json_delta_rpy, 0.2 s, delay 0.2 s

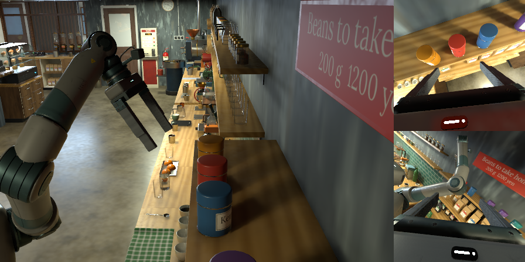R 339 -76 181, 21 96 -17, 92 -14 36, 128. L 423 456 157, 45 32 -83, 57 -82 0, 128. Camera 1122 -72 476, -68 65 -33, 69 72 -1

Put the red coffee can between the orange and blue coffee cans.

{"done": true}
